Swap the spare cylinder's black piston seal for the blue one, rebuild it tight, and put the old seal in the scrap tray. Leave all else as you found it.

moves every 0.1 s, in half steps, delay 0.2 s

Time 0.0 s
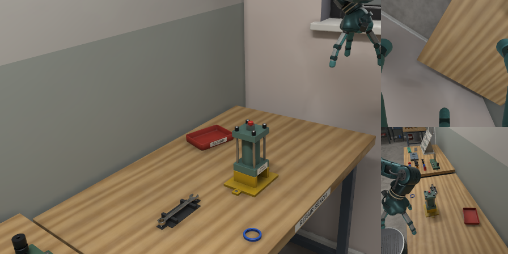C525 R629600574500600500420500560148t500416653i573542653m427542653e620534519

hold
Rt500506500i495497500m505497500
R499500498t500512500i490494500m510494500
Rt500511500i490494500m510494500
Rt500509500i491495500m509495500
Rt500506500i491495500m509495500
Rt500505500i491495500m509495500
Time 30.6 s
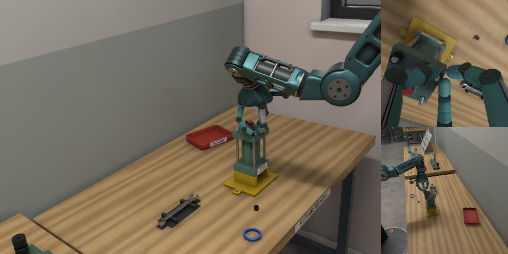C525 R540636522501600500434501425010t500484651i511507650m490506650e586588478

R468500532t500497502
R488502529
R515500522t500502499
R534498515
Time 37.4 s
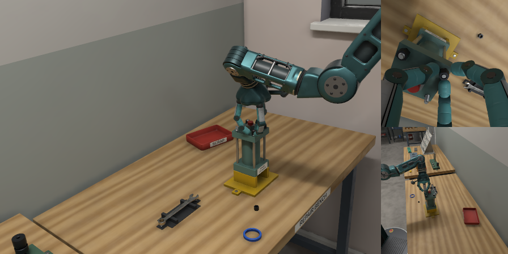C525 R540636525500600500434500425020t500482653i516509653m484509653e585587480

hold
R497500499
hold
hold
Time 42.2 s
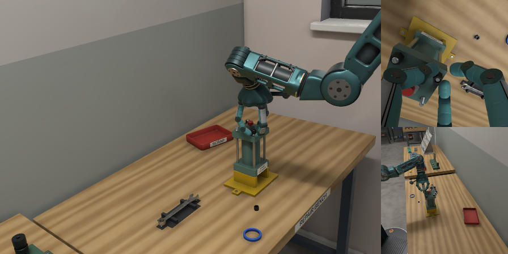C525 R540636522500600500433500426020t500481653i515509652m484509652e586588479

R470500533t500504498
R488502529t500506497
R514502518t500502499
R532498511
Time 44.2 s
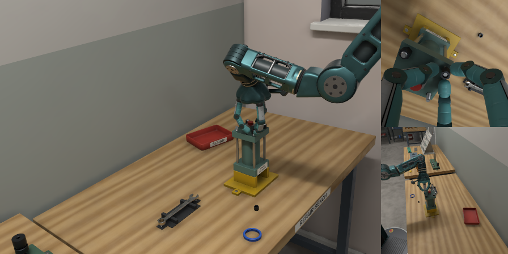C525 R540635526500600500433500425019t500482652i516509652m484509652e585587481

Rt500505500i496498500m504498500
Ri495497500m504497500
Rt500505500i495497500m505497500
Rt500505500i500500499m501500500
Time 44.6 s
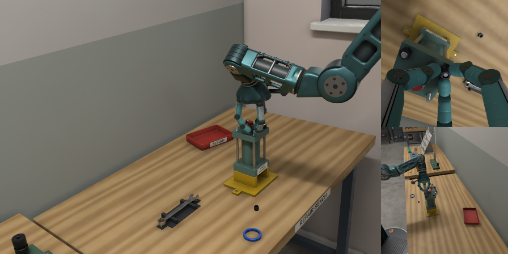C525 R540635526500600500433500425012t500486652i513508653m487507653e585587481

Rt500504498i493496496m507496496
Rt500512493i482490489m517490489
Rt500515490i477487485m522487485
Rm521488486
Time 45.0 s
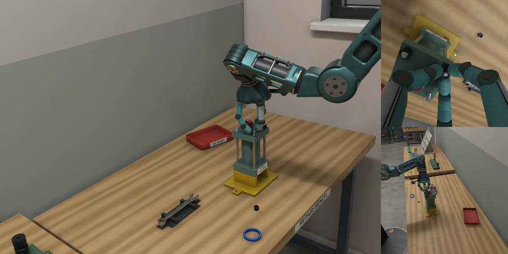C525 R540635526500600500433500425009t500489652i512507652m489507652e585587481

Rt500514492
R500498500500496500500i479488486
R500498500500482500500
R500496500500468500500
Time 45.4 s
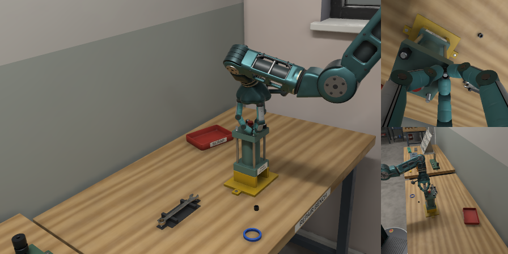C525 R540635526500600500434500425007t500489651i511506652m489506652e585587480

R500494500500462500500
R501494502500462500500
R501490502500462500500t500516490i477487484m522488484
R501484502501466502500t500518489i474486481m525486481
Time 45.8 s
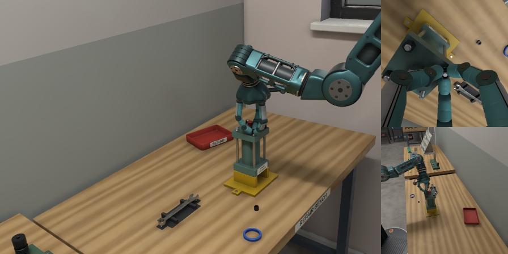C525 R540635526500600499456500410007t500489651i511506652m490506652e589589478

R502474499501480502500t500514493i480489487m520489487
R506466500i480489487m520489487
R525472497i480489487m520489487
R549490494t500514492i480489487m520489487
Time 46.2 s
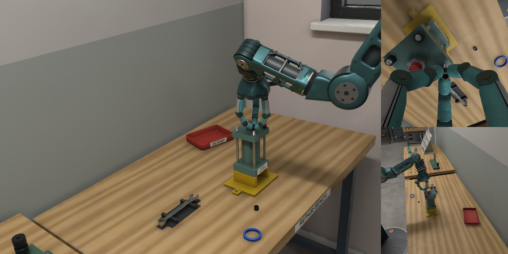C525 R541630526499600500471500404007t500489652i511506652m490506652e591590478

R565524491
R572554491
R565572491
R558578494
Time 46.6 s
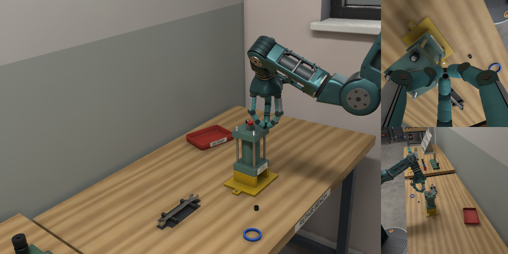C525 R553634524500600500471500404007t500489652i511506652m490506652e602595473

R552584495
R545586495
R541590495
R535592495t500516490i477487484m522488484
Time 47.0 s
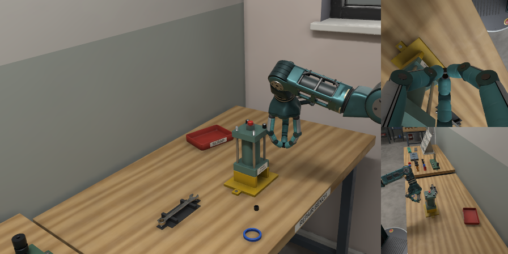C525 R564649523500600500471499404007t500489652i511506652m490506652e611597468

R526594496t500518489i474486482m525486482
R521590498t500520487i472484479m527485479
R513578499m527485479
R504562500m527485479
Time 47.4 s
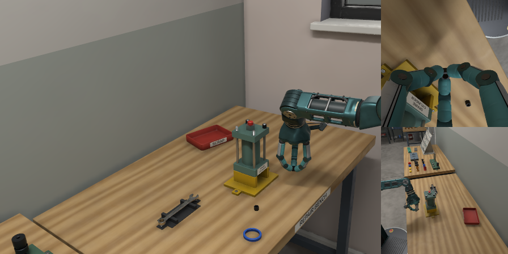C525 R571672521500600499471499404007t500490651i511506652m490506652e616598465

R500540500m527485479
R500524500
R500516500t500517490i476486483m524487483
R500512500t500513493i480489487m520490487
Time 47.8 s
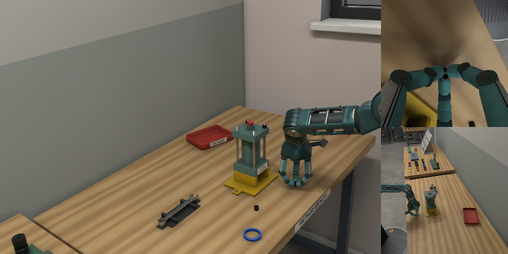C525 R572682521500600500471500404006t500490651i511506652m490506652e614598467

R500506500m520490487
Rm520490487
Rm520490487
hold
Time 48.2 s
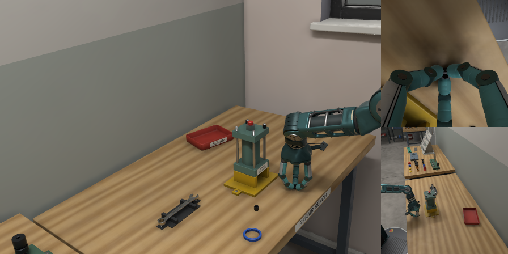C525 R572684521500600500471500404007t500489651i511506652m490506652e613598467

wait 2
R499500498
hold
Rt500514492m520490487
Rm520490487
Rm520490487
Rt500513493i481490488m519490488
Rt500506497i490495495m510495495
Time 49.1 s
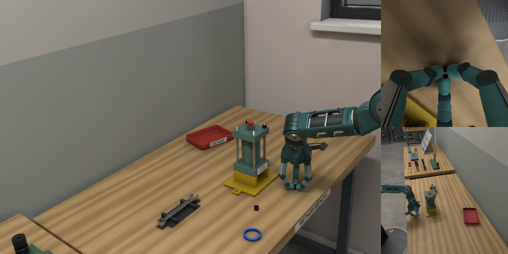C525 R572684521500600500471500404007t500489651i511506652m490506652e613598467

Rt500499500i499500500m500500501
Ri501500500m499500500
Rt500499499i501501499m499501499
Rt500498500i501501500m499501499
Rt500497499i502501499m498501499
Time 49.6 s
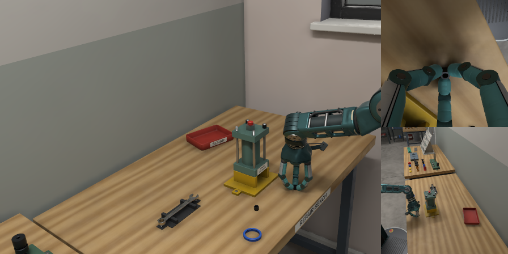C525 R572684521500600500471500404011t500487652i513507653m488507653e613598467

Rt500490501i508505500m492505500
hold
Rt500493501
hold
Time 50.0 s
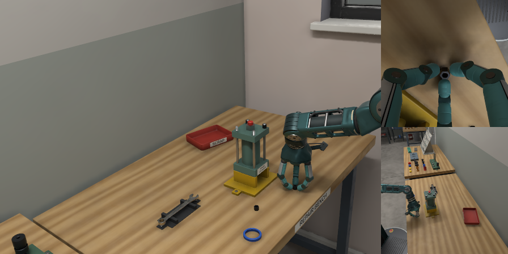C525 R572684521500600500471500404026t500479652i519511652m482510652e613598467

hold
Rt500499500
R499488498
R499472498
R498448501500496500500
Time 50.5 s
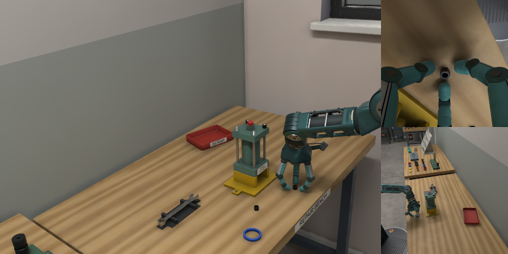C525 R572684521500600500471500404032t500476652i521512652m479512652e614598467

R497422503500490500500
R495404504499486498500
R488396509499486498500
R482398514500486500500
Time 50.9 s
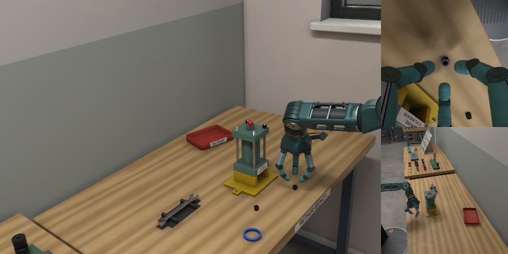C525 R571670521500600500475500403032t500476652i521512652m479512652e618599464

R474398521500486500500
R465402527499484498500
R457408532499484498500
R447418540500486500500
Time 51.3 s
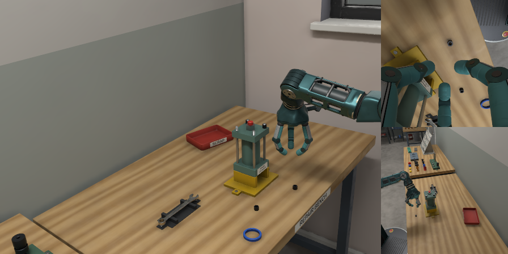C525 R567648525500600500486500401032t500476652i521512652m479512652e614598467

R439426548498486501500
R431442553498486501500
R422458559500486500500
R423484556500486500500
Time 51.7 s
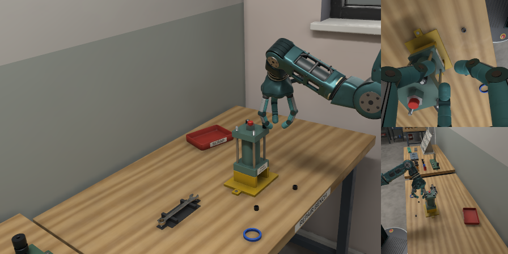C525 R555630534500600500498500400032t500476652i521512652m479512652e600593479

R430510551501486502500
R454530535
R482536514503496501500
R498536501
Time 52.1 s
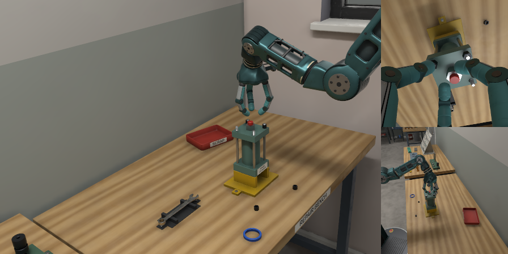C525 R539629546500600499508499400032t500476652i521512652m479512652e589586488

R503532497
R502520499
hold
hold
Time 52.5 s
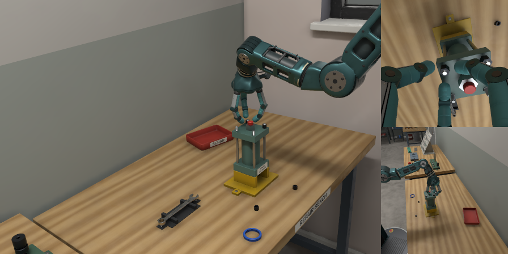C525 R538636547500600500509500400032t500476652i521512652m479512652e590586487

hold
hold
Rt500505500i496498500m504498500
R500498500
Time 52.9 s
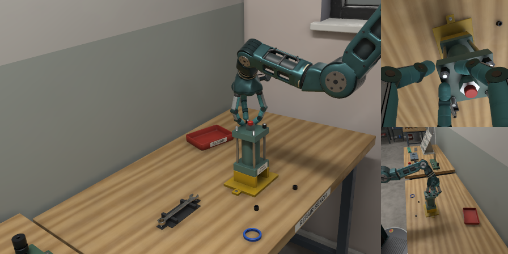C525 R538636547500600500509500400032t500476652i521512652m479512652e590586487

Rt500505500i496498500m504498500
R502500499t500502499i497498499m503498499
R517502493t500509496i488493494m512493494
R525502488t500502499i497498499m503499499
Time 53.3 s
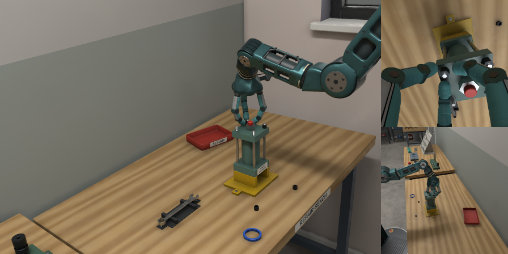C525 R538636547500600500509500400023t500481652i518510652m483510652e590587487

R507500484t500508497i490494495m510494495
R482500488t500513493i485492491m517490489
R465500492t500511495i489494494m512493493
R455502496498500501500t500497502i509505506m490506506
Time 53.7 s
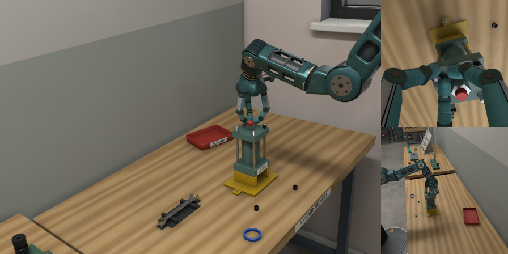C525 R541636545500600501509501400012t500484651i511506650m488507650e592588485

R457502511i510506506
R463502525t500498502m488507507
R492508533t500501500m494503502
R513502533m499501500
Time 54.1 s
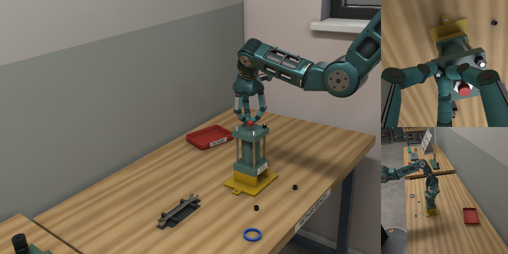C525 R537635546500600500508500400014t500480653i512507651m489507651e588586487

R530500516t500501499
R534500493i493496498m501499500
R527500476i497498499
R517502466i499500500
